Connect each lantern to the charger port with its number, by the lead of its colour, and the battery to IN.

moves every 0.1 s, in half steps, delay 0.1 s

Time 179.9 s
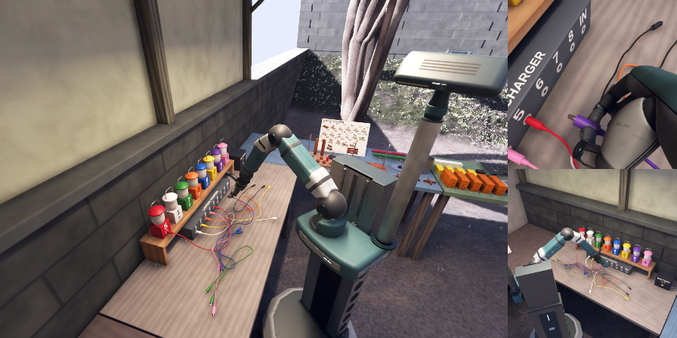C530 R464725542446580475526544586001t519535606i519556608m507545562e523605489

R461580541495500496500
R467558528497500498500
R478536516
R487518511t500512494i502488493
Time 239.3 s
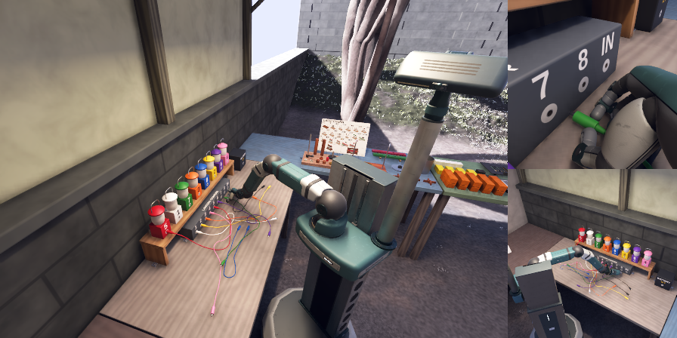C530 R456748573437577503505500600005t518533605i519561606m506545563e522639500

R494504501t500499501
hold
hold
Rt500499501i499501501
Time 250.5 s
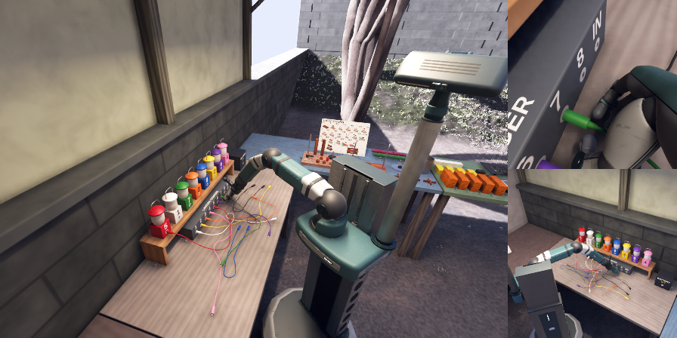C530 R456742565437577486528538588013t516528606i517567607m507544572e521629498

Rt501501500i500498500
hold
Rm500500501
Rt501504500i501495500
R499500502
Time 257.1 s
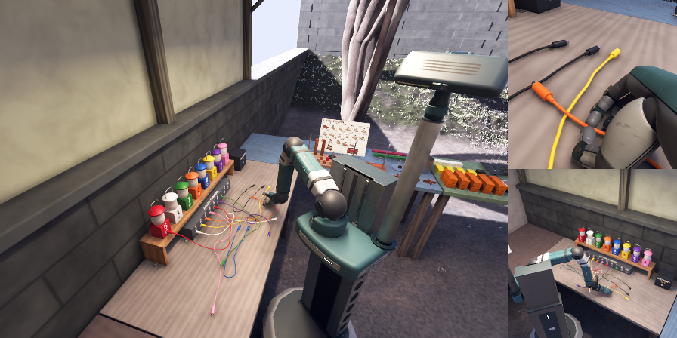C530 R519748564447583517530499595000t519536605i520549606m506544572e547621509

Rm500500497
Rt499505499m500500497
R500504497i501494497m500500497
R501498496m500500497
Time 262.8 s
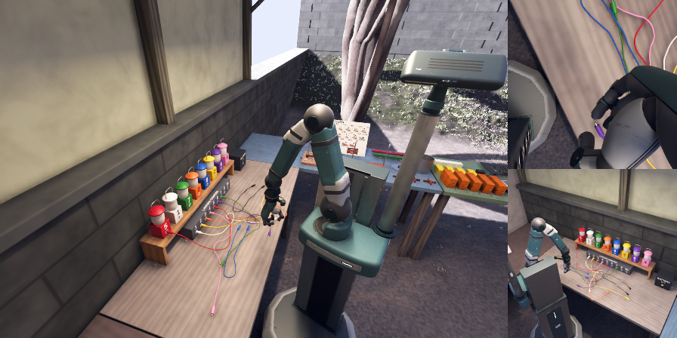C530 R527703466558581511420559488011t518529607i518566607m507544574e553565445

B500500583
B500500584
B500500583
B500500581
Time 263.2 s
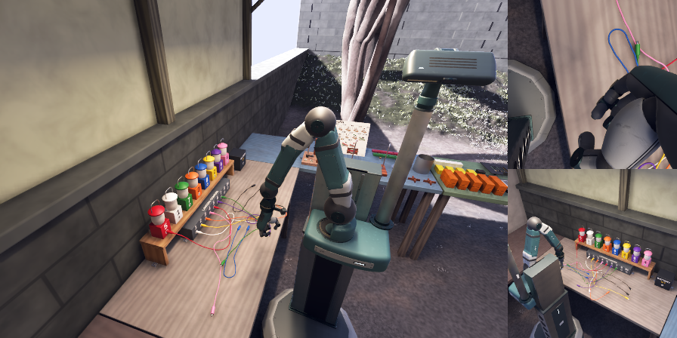C530 R523703451553581525426559468011t518529607i518566607m507544574e553565436

B500500579
B500500576
B500500572
B500500567
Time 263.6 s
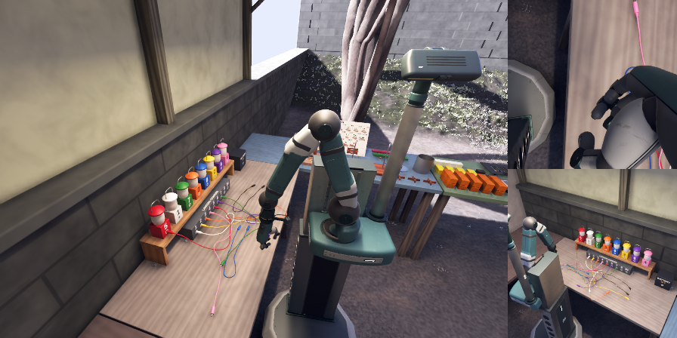C530 R522703436546581536435559452011t518529607i518566607m507544574e554565429

B500500561
B500500553
B500500546
B500500538
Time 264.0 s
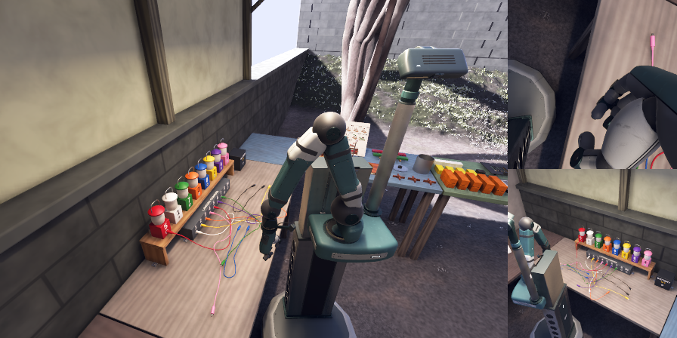C530 R523703426540581543443559442011t518529607i518566607m507544574e556565424

B500500529
B500500520
R500500500500502500500 B500500511
B498500502
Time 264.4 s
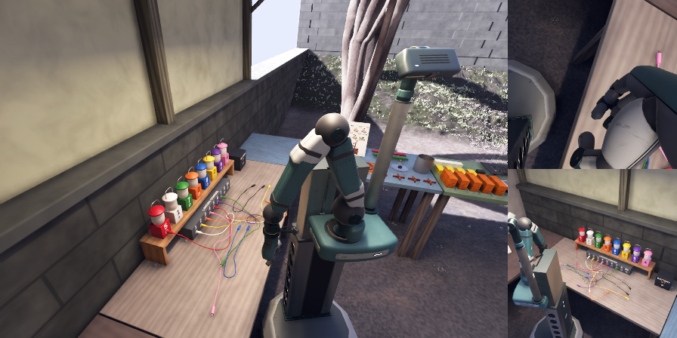C530 R524703422537581546447559439011t518529607i518566607m507544574e558565422

B491500490
B480500478
R499500504 B468501465
B458502454
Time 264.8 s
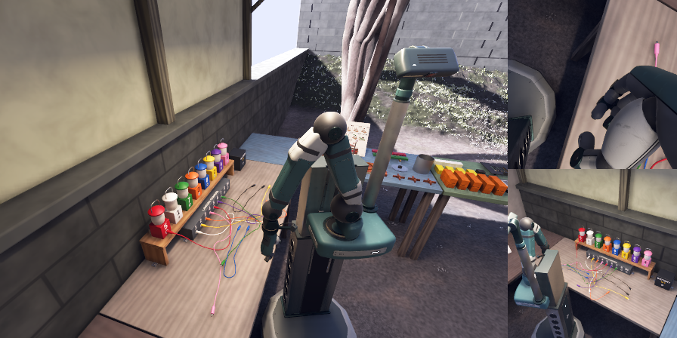C530 R523703433540581544443559442011t518529607i518566607m507544574e556565431

R499500504 B449502446
B442503440
B437504434
B434504430
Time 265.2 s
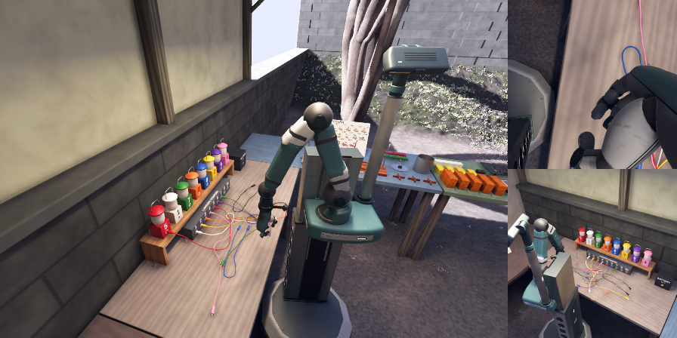C530 R521703469547581536434559453011t518529607i518566607m507544574e554565461

B433504431
B434504431
B437504434
B442503440
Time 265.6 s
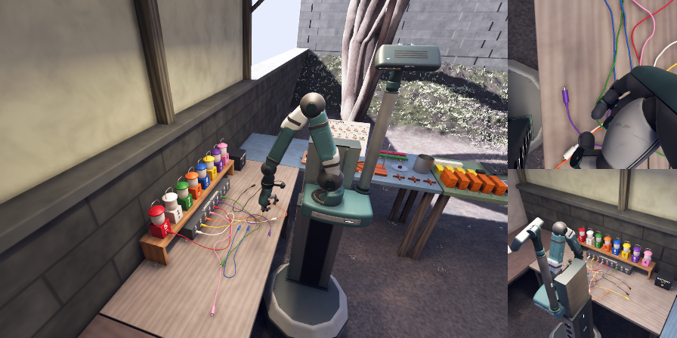C530 R528703510553581525426559468011t518529607i518566607m507544574e558565495

B449503448
B458502456
B468502467
B479501479
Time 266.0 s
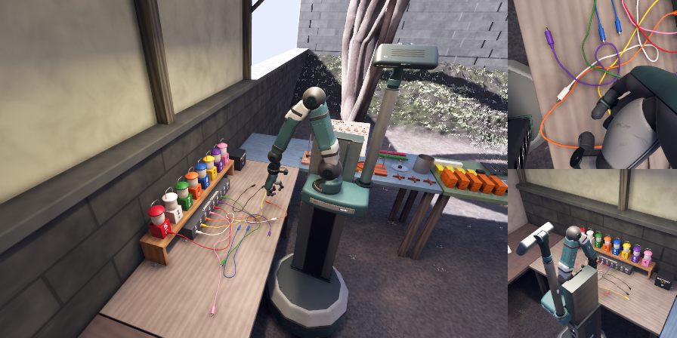C530 R537703536556581518422559478011t518529607i518566607m507544574e565565517

B490501491
R498500496
hold
hold
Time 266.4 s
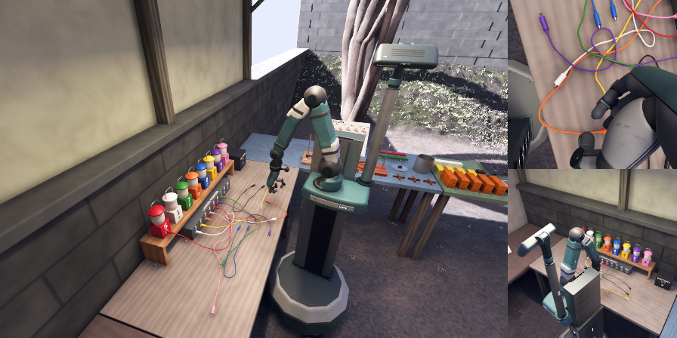C530 R539703538556581517422559479011t518529607i518566607m507544574e566565520

hold
hold
hold
R494502495500492497500 B500500500
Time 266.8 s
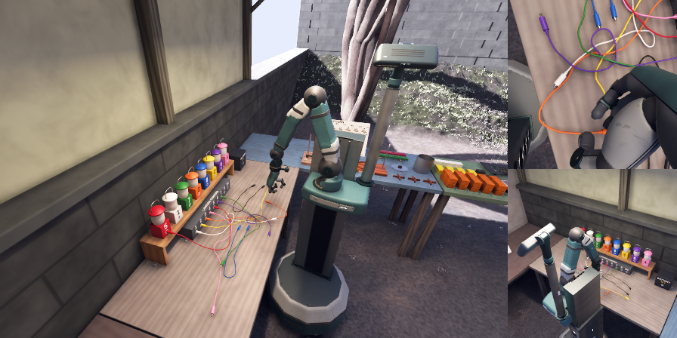C530 R539703538556581517422559479011t518529607i518566607m507544574e566565520

R484506491496480495500
R467514484495464489500
R453520476492450487500
R443524469490438483500
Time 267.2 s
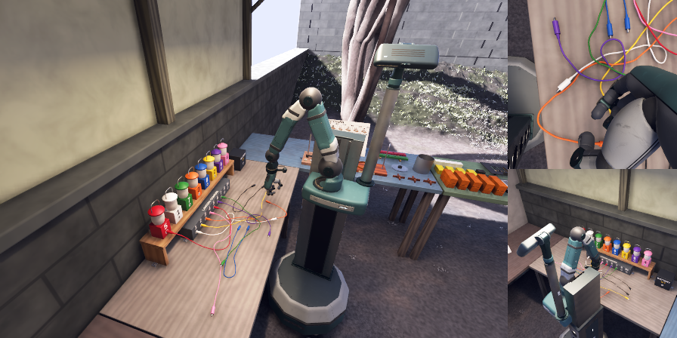C530 R532705535556578528434563459011t518529607i518566607m507544574e558568520

R437526464489432482500
R435528463487430481500
R435530463485430479500
R434530462484432478500
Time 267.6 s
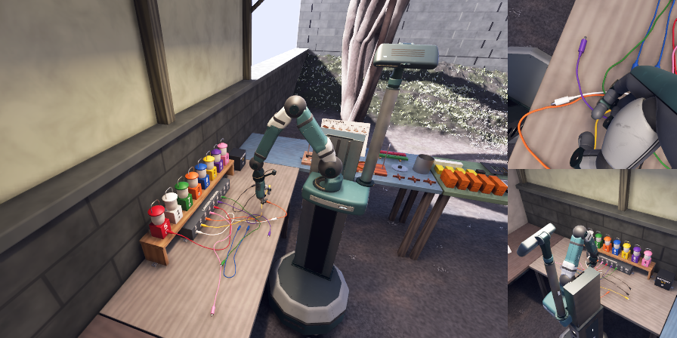C530 R518711528548573548473564428011t518529607i518566607m507544574e541578516

R433532459484432478500
R433532456482432477500
R431532455479434478500
R428532453478436476500
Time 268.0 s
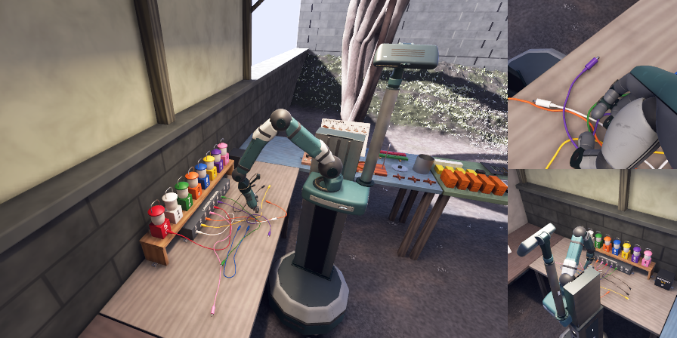C530 R503718518533574559524554419011t518529607i518566607m507544574e526592509

R429532451476436475500
R433532449474440474500
R436532451474446474500
R441530452476452475500
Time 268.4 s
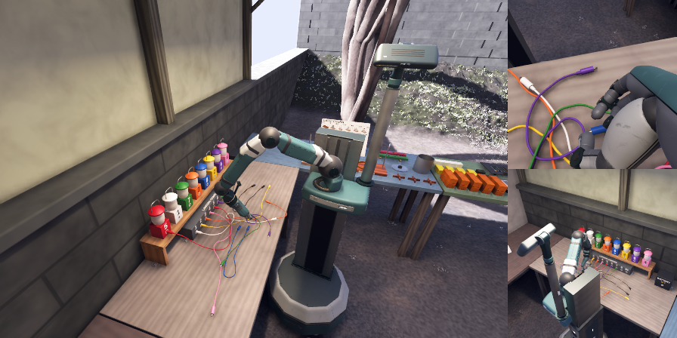C530 R488725508522579557566531431011t518529607i518566607m507544574e515611500

R444526454476456478500
R452524458478462479500
R457522461481468481500
R463524469483474485500
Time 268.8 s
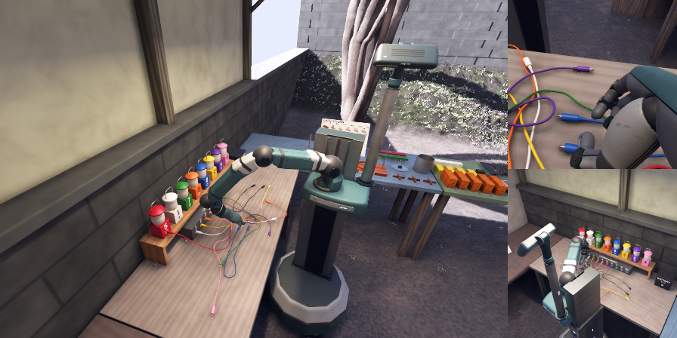C530 R477730498520585549587508451011t518529607i518566607m507544574e510631494

R472526474487480488500
R485530484492488494500
R495530494
R500518500
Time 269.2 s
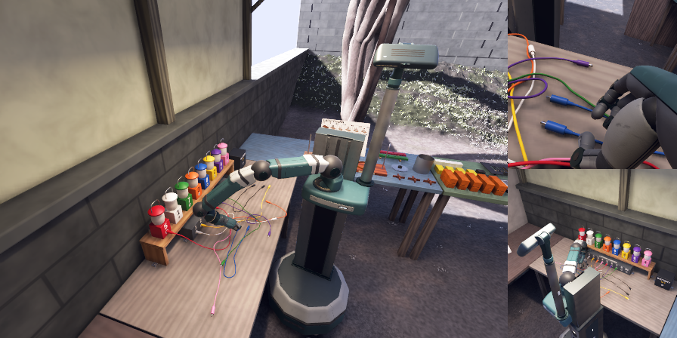C530 R473736495521587546591500459011t518529607i518566607m507544574e509644492

R500506500
R500500500500500500500
R500500500
hold
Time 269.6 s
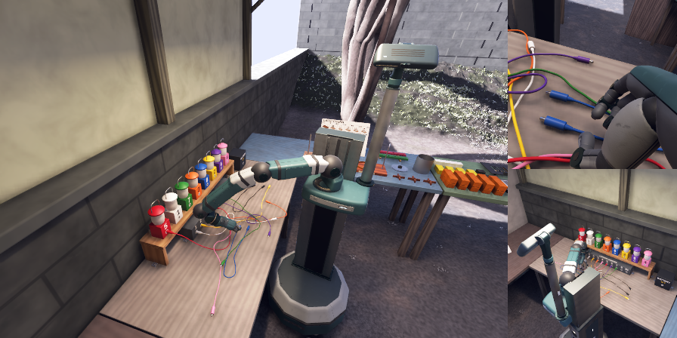C530 R473737495521587546591500459011t518529607i518566607m507544574e509645492

R502500501
R505504506500502500500
R512510514500504500500
R523522526500506500500
R530530534500508500500
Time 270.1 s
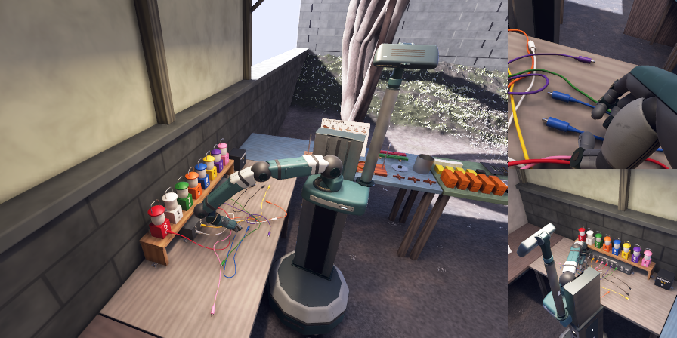C530 R475739497521587545590500457011t518529607i518566607m507544574e509644494

R528536533500506500500
R522534524500504500500
R513530512500502500500
R504522505
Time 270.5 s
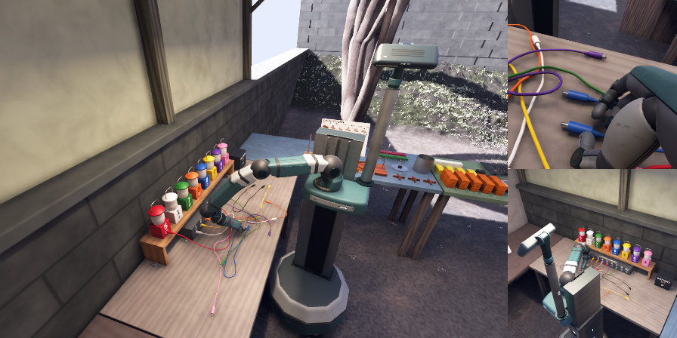C530 R481746503523587544589500453011t518529607i518566607m507544574e508645497

R500514500
R500506500
Rt499499500
Ri500499501
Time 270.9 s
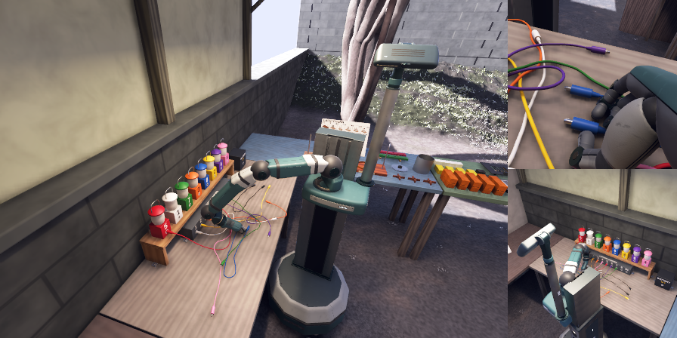C530 R481748503523587544588500453010t519529606i518565607m507544574e508646497

hold
Rt498499501
R500506500i499500501
hold
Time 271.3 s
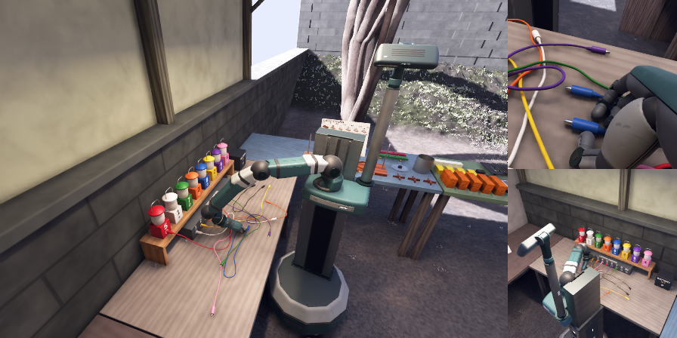C530 R481748503523587544588500453010t518529606i518565607m507544574e508646497

hold
Rt498499501
Rt499501501i500498501
Rt499504501i500496501
hold
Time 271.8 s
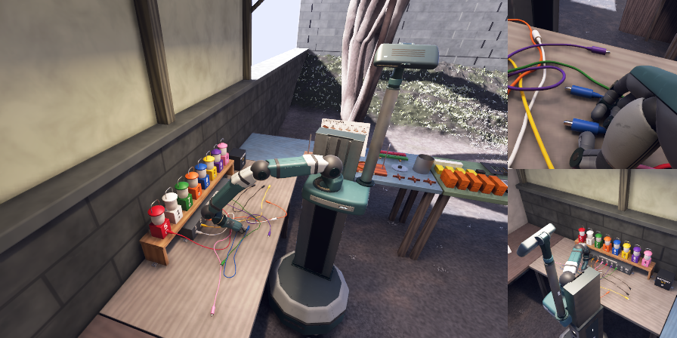C530 R481748503523587544588500453009t518529606i518564608m507544574e508646497

Rt500504500i501495500
Rt499503500i500495500
Rt499503500i500495500
Rt499498500i500496500
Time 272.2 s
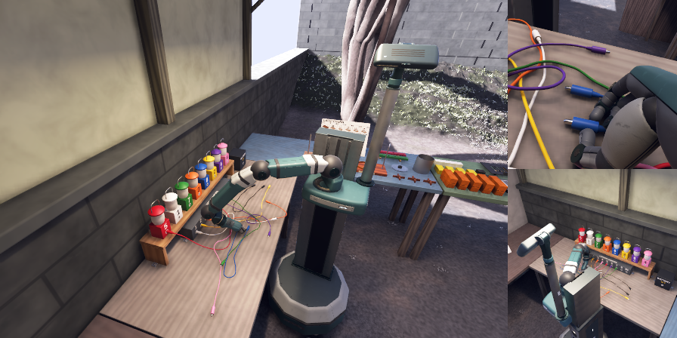C530 R481748503523587544588500453004t519533606i518559607m507544574e508646497

Rt499501499i500498499
Rt500506497i501494497m500500498
Rt500511495i502491495m500500497
Rt500511495i502490495m500500497
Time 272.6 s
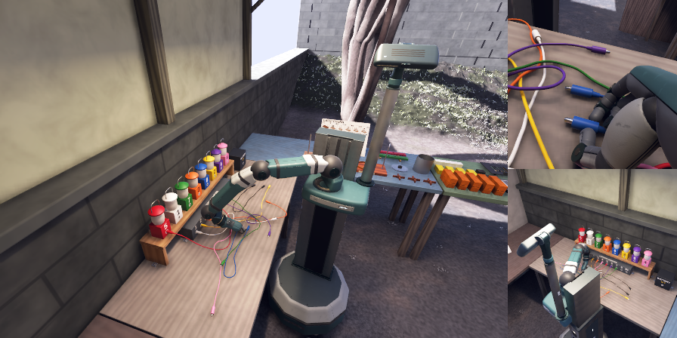C530 R481748503523587544588500453002t519534605i519557606m507544572e508646497

R500502500m500500497
R500496500t500510496m500500497
R500486500m500500497
R500472500t500508496i501492497m500500497
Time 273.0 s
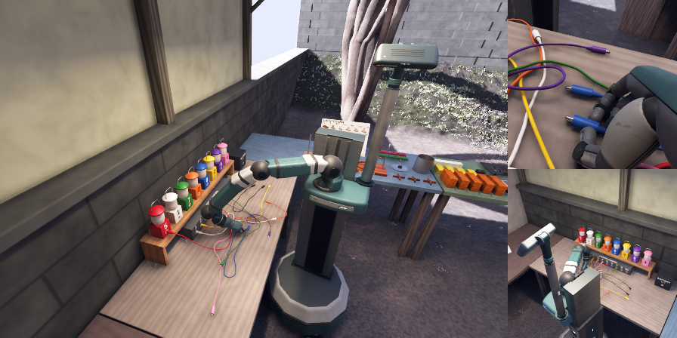C530 R481747503523587544588500453001t519534606i519556607m507544568e508645497

R500448500t500505498i501496499m500500497
R500426500502502501500t500504498m500500497
R499404509511514505500i501496498m500500497
R496386519522528511500
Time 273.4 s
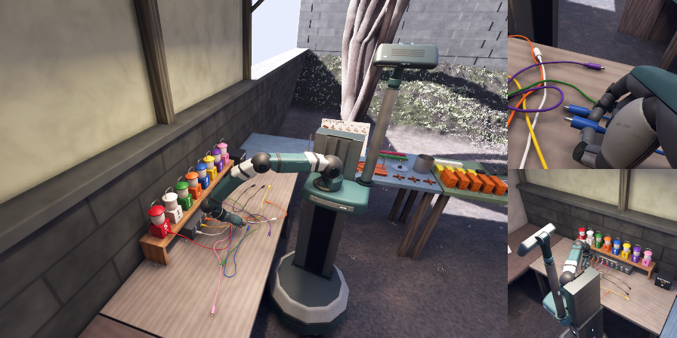C530 R481732504523586546587503450001t519534606i519557608m507544565e509630498

R492396531531542515500t500506497i501494497m500501498
R492422539539554518500t500507496i501493496
R489444542542562521500t500508496i501492496
R489454542540564519500t500509495i501491495
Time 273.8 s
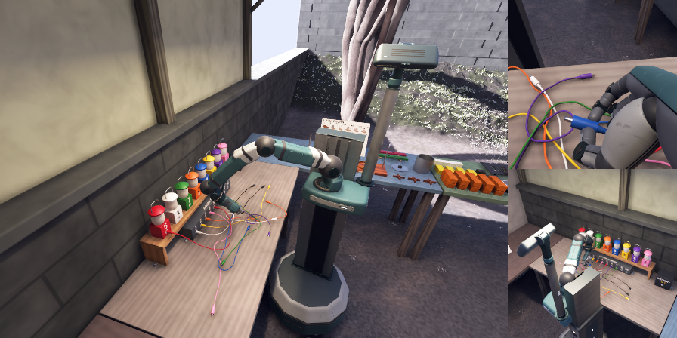C530 R479714512532576557561530427002t518534606i519557607m507545563e513614503

R491460543539564518500t501510495i502490495
R491464540537566517500t501511494
R491468540534566517500
R492472541533568516500t501509496i499492496
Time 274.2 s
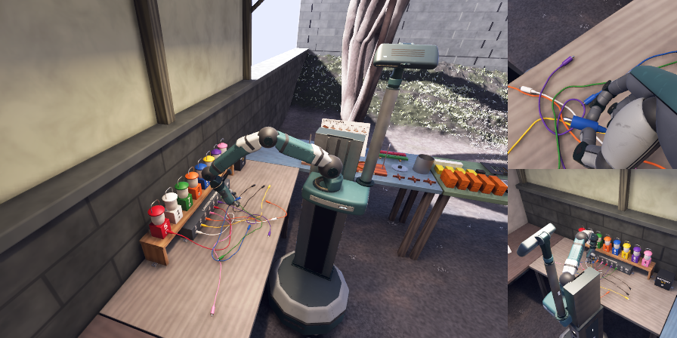C530 R478705521551565557516557420002t518534606i522556607m507545563e517607510

R494476543533568516500t501507497i498493497m500500499
R494480543530570517500t501505497i498495497
R492482541528570516500t501506497
R494486543527570514500
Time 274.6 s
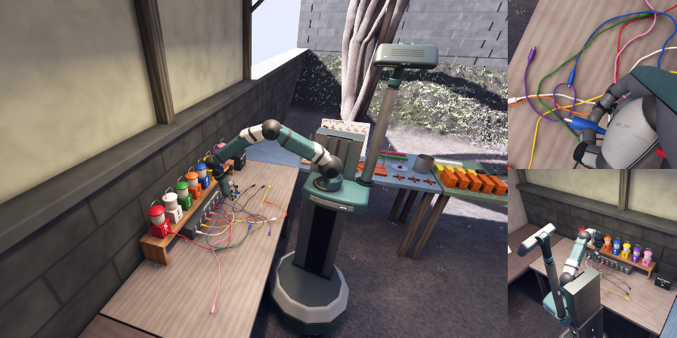C530 R477701529569561539470573438002t518534606i519556607m507545562e521601517

R495490541524572515500i501495498
R495492541524572515500m500500501
R497498542521572515500t501507497i501494497
R497500542519574514500t501508496i501492496
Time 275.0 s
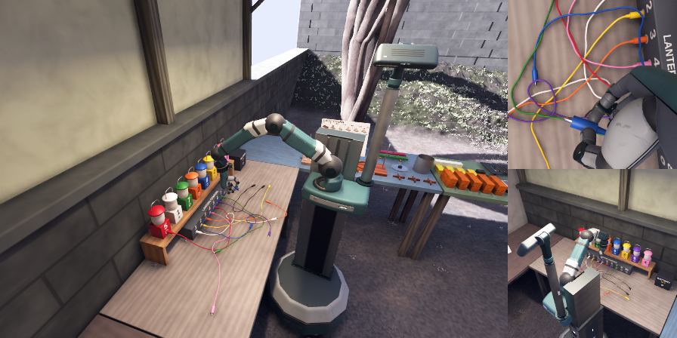C530 R476699537576565510439575476002t518534606i519556608m507545563e526596523

R498504540517574515500t501509495i501491495
R498506540517574515500t501508496i501492496
R498510540514574515500t502509495
R499514542513574517500t501511495i502490495
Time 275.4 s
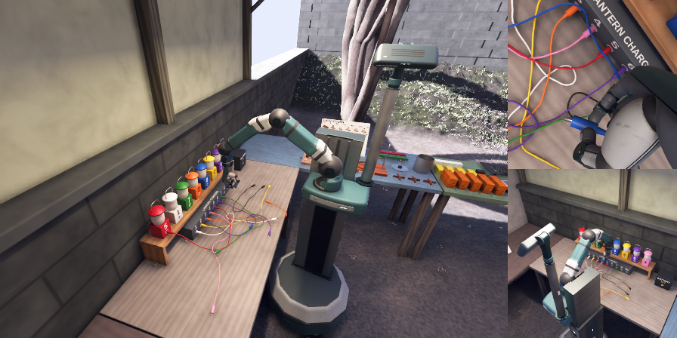C530 R476701545565573478431569523001t519534606i519556608m507545563e530592529

R499520542511574518500t501512494i502489494
R499522542510574517500
R501526540507574517500
R501530540506576519500
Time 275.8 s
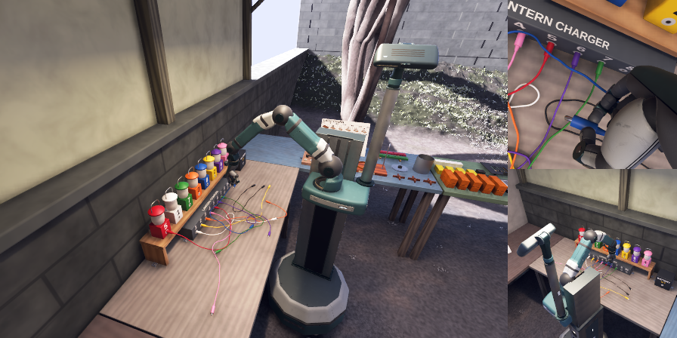C530 R474706553536582455447558562001t519534606i519556608m507545563e534589533

R501536543505576521500
R502540541504574522500
R502546541501574523500
R501550543500574524500
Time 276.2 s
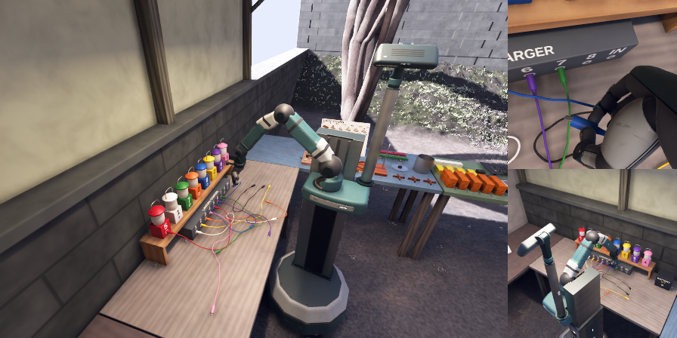C530 R473715562495585448480551584001t519534606i519556608m507545563e536590537

R503556544497574525500
R503562544496572526500
R498576543494566525500
R491586540494556525500
